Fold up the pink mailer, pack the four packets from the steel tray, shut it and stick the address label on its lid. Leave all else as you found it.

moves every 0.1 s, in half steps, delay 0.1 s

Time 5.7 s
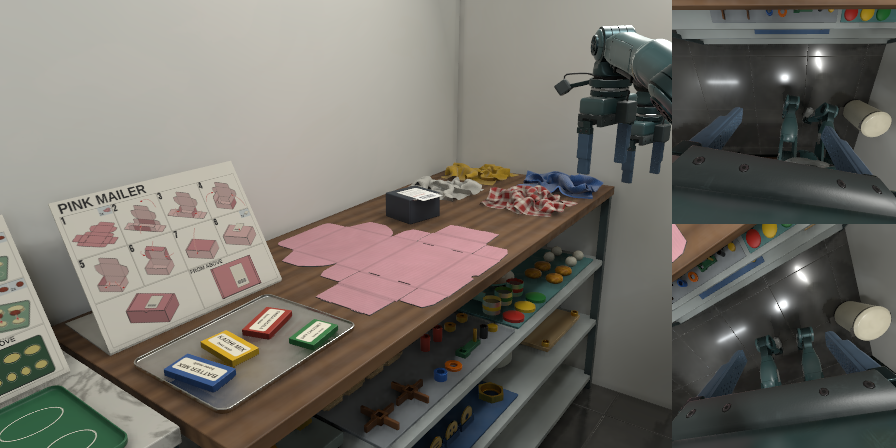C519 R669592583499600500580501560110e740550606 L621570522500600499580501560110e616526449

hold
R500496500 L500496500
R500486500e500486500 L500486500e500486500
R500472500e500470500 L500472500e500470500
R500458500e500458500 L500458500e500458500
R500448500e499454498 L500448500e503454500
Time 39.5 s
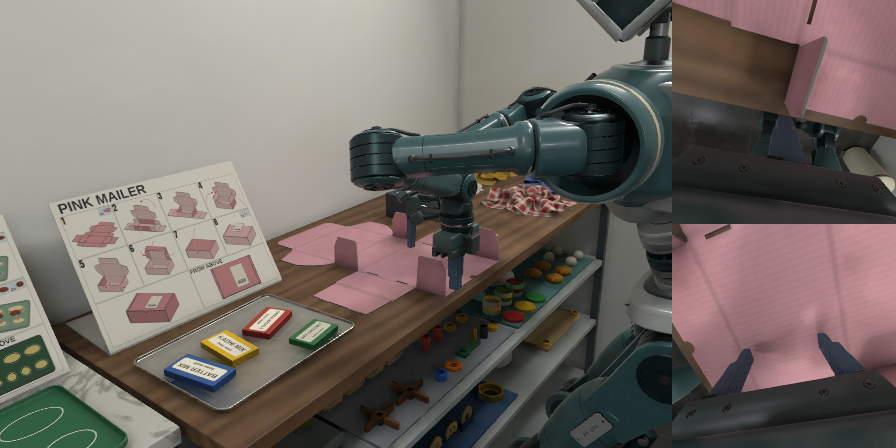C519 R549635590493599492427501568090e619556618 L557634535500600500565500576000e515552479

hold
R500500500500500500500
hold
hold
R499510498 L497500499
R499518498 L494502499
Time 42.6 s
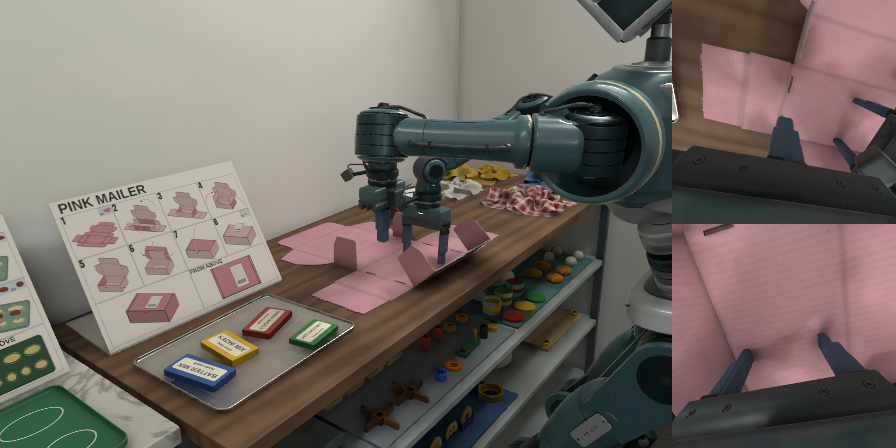C519 R547639590493599492425500566090e617559616 L520616566498600502566500575000e517545490

L417498571512500516500e518502548
L415500572512500516500e522508550
L415504572511500514500e526516557
L417514568514500515500
L428528562512500516500
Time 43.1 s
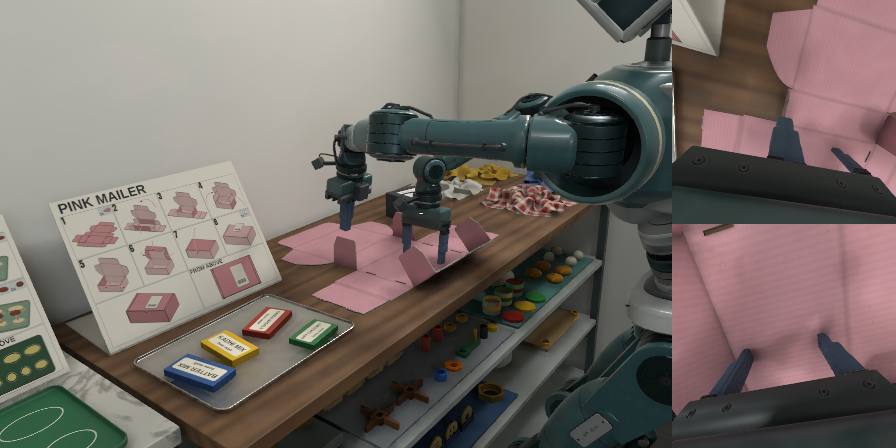C519 R547639590493599492425500566090e617559616 L499615584485598513566500575000e523547504

L453550538509500511500
L480568517
L495582503
L503578498
L509550492
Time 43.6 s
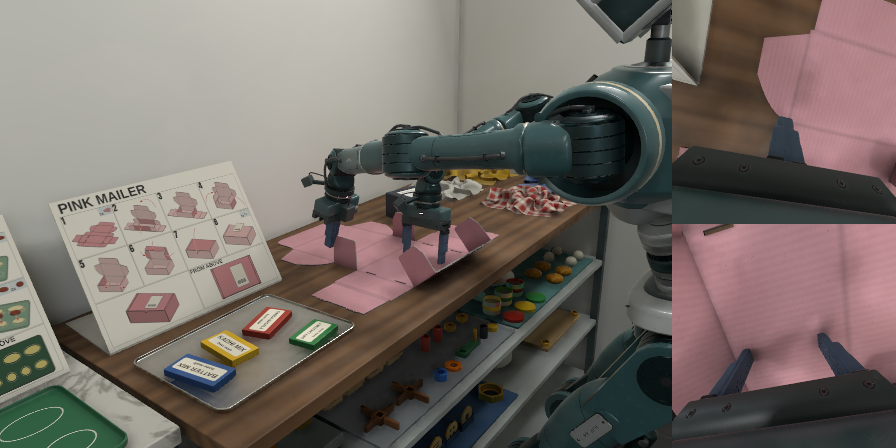C519 R547639590493599492425500566090e617559616 L491629591479596518566500575000e529558513

L518528484
L525504480e479480473
L530478479
L533462477
L535462473
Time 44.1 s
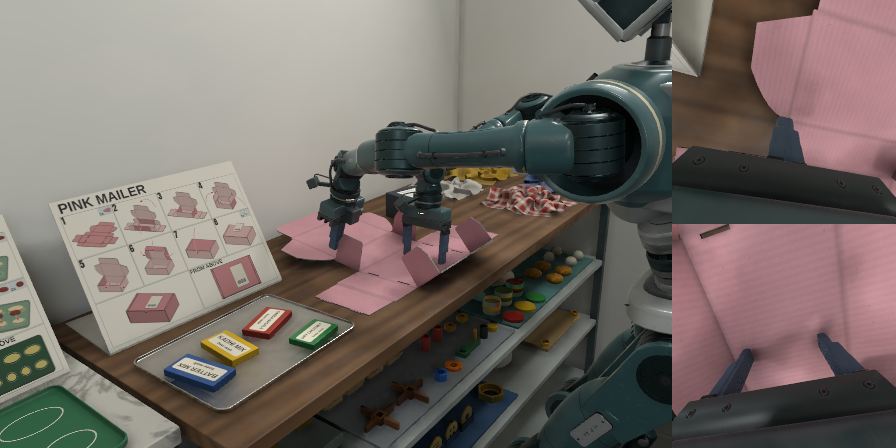C519 R547639589493599492424500565090e617559616 L494627588479596519566500575000e526556509

L539466469
L545476463496500498500
L547486459
L549494458
L552506456e487482464
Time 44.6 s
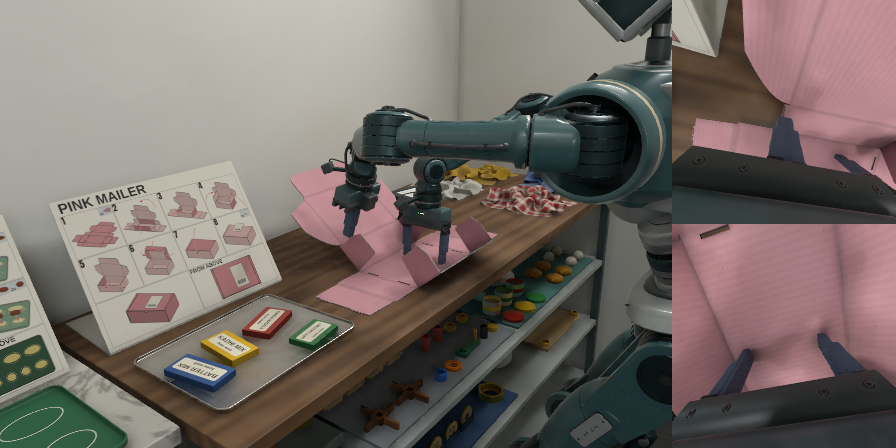C519 R547639589493599492424500565090e617559616 L504618580478596520566500575000e520547498

L551514457e490484469
L549526458
L542532462
L526530474
L509524488
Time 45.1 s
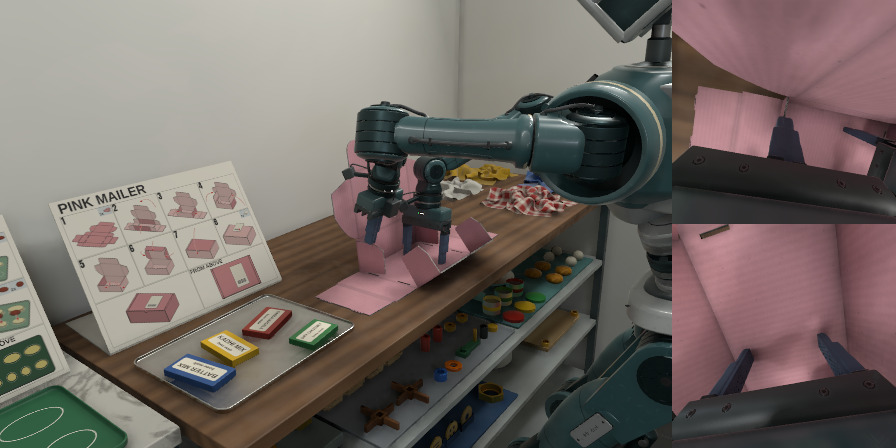C519 R547639589493599492424500565090e617559616 L516620570479596519566500575000e517544490

hold
L497516499
hold
hold
hold
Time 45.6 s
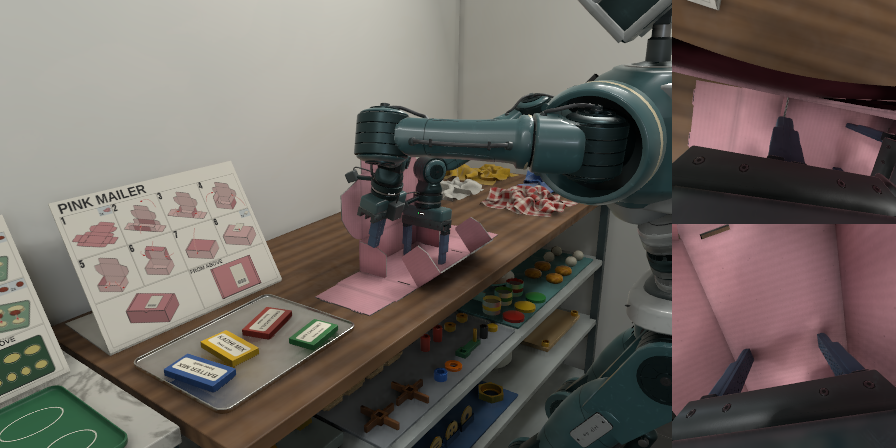C519 R547639589493599492424500565090e617559616 L517621569479596518566500575000e517545489

R526492515504500495500
R552458527509500492505e533458531
R567430529511500491500e545436538
R572424517509498492500 L498512497
R575436500
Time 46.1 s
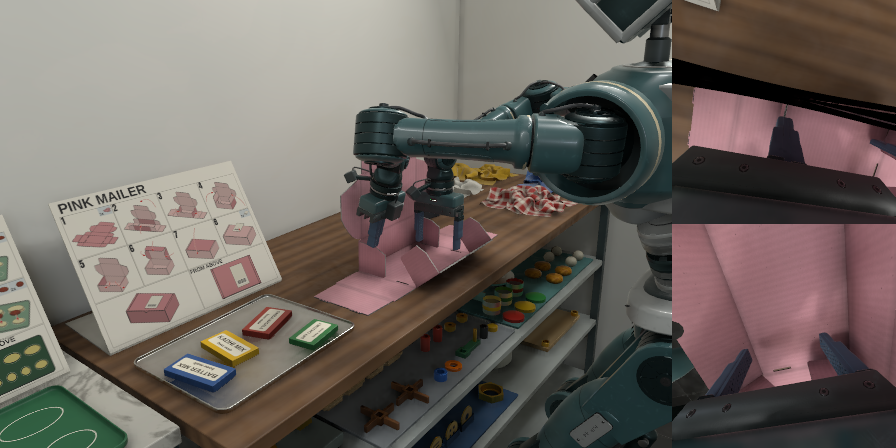C519 R557630593498600498424500565095e623552621 L516621570479596518566500575000e517545489

R578448494502500496500
R569470509
R554486530499500498497
R525494532
R496494524500500500492e506488501
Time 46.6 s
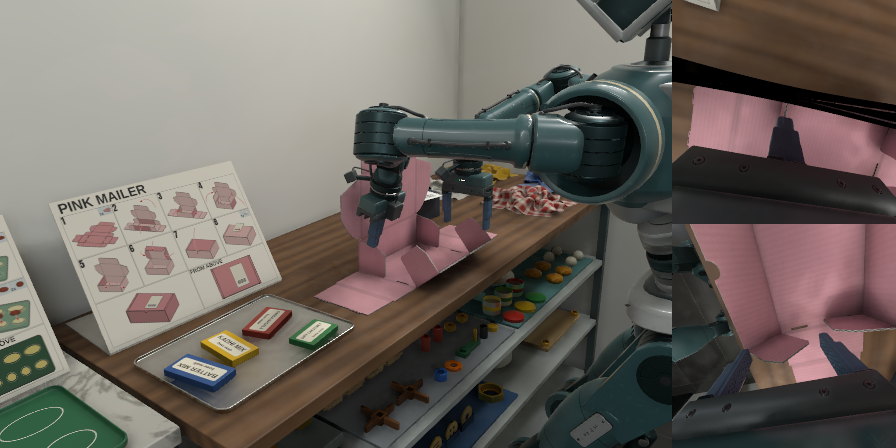C519 R574620597500600500424500565092e637544629 L516621570479596518566500575000e517545489

R478494521e487488494
R473496524500500500493e488498496
R473500524
R473508524500500500493
R473514524
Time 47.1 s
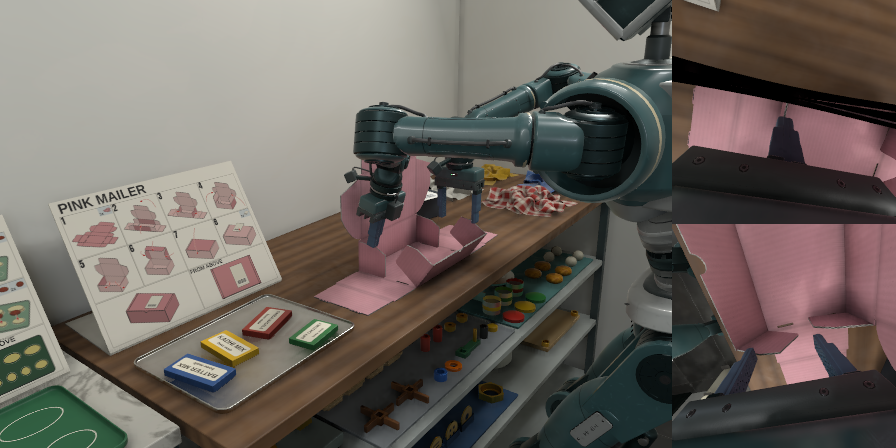C519 R569619602500600499423501564075e637543628 L516621570479596518566500575000e517544489

R473518524502500499494
R476524522
R478528518
R487530513
R494530506
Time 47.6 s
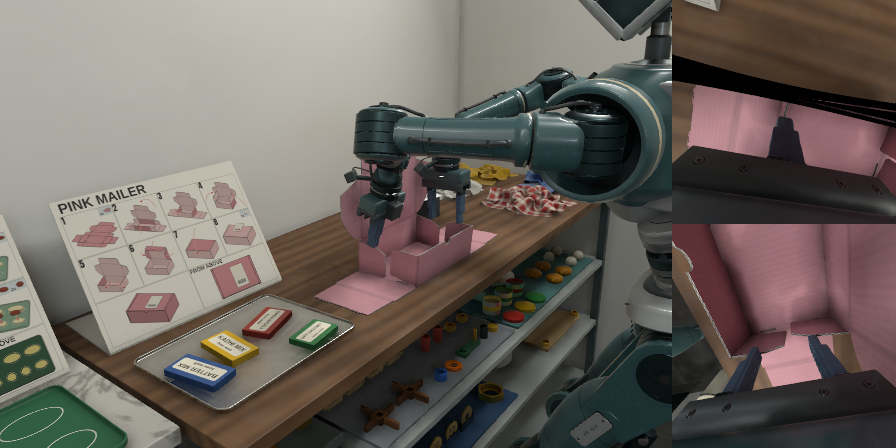C519 R562621607501600499423501564066e632545627 L516621570479596519566500575000e517545489

hold
R503524498
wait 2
L488498481495498496500
L478486462492498491500
L463488433489498486500
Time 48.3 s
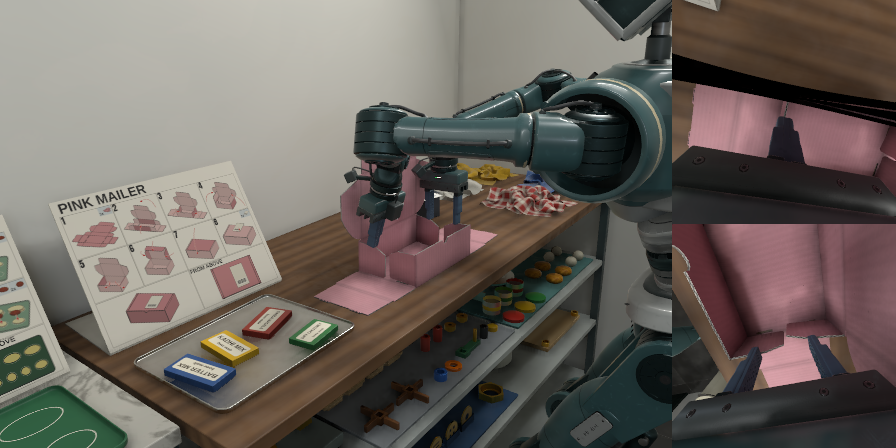C519 R561622608500600499423501564066e631546626 L516621568480596517565500576000e517544488

L454502415486500485500
L448526405487500487500
L449542407490500487500
L452552407490500487500e496518444
L452554412489500490500e499514453
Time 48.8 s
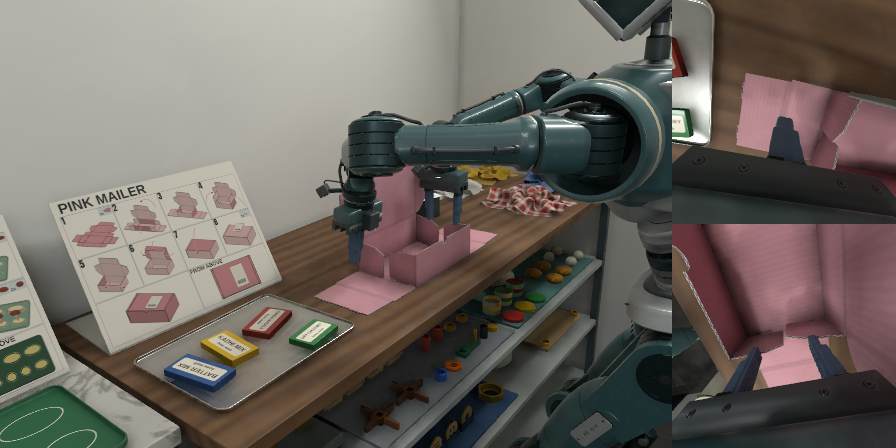C519 R561622608500600500423500564066e631546626 L504624548491599508565500576000e514546472

L451554413489500490500
L454552418491500489500
L472544447
L490534480496500498500
L500528500
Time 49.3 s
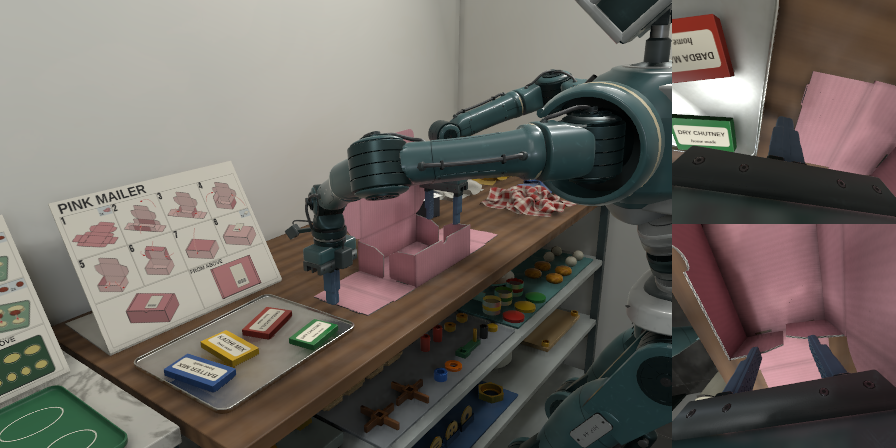C519 R561622608500600500423500564066e631546626 L493637527500600501565499576000e515551462

L500524504
L499516503
L499512503
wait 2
L504508507
L507504512
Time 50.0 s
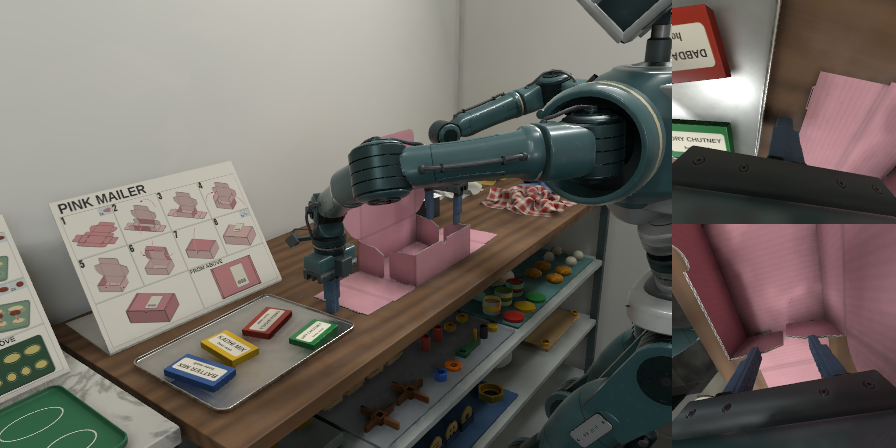C519 R561622608500600500423500564066e631546626 L493640527500600500565500576000e515553463

L516504523
L522504531
L518504524
L510502513503500498500
L511492514509500492500
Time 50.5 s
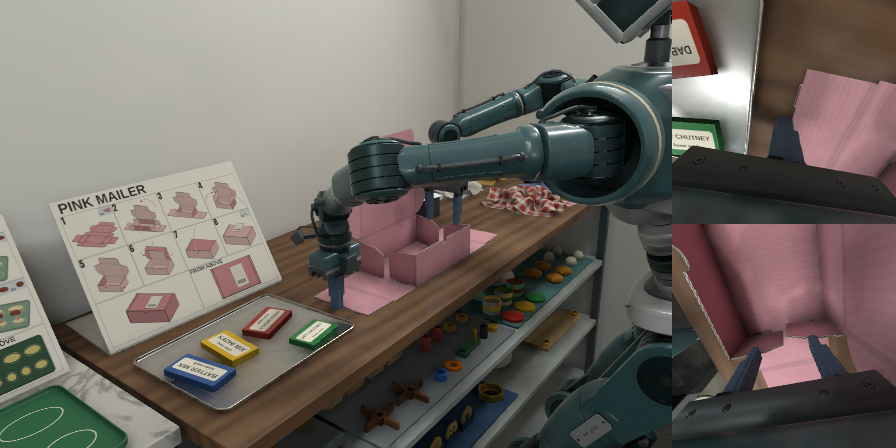C519 R561622608500600500423500564066e631546626 L496640530499600499565502576000e514553466

L512480516513502487500e501492483
L509470515520502483500e502490473
L510468515523500481500
L512470519525500480500
L515470521523500481500
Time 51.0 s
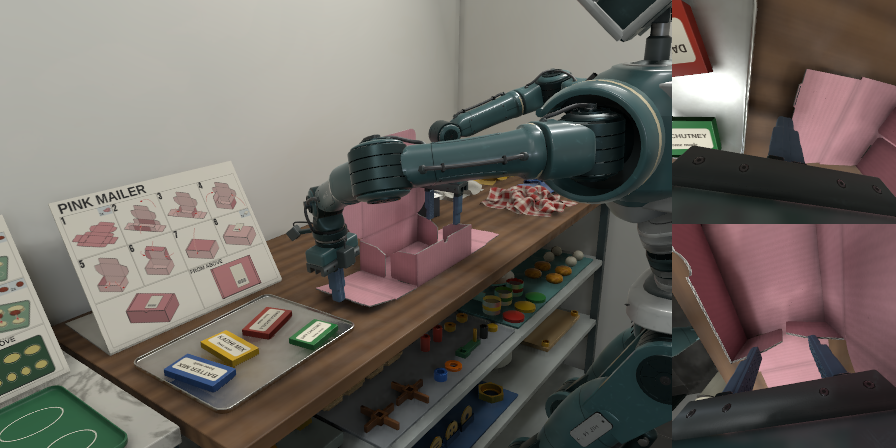C519 R561622608500600500423500564066e631546626 L497635532509599510564486576000e515552460

L518472524520500483500
L521476527514500489500
L522482528503500498500
L520488525493502504500
L515496521493502504500
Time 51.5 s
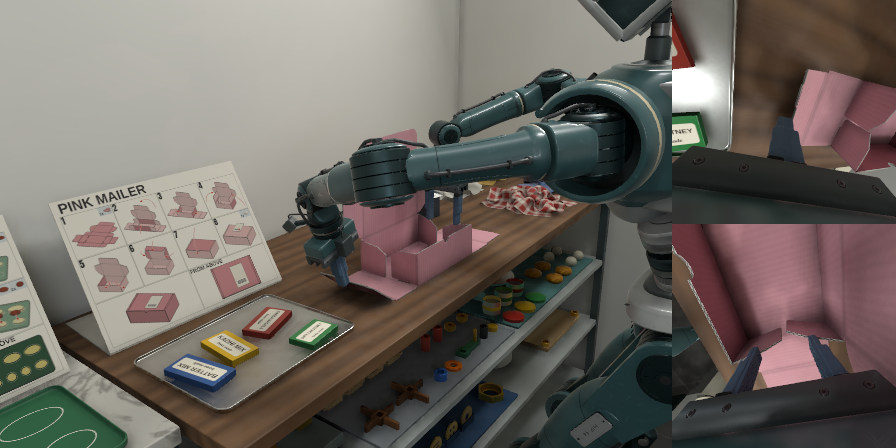C519 R561622608500600500423500564066e631546626 L500628535518596522562471573000e515552456

L511504514
hold
hold
L495498496497502502500
L483492480492502505500
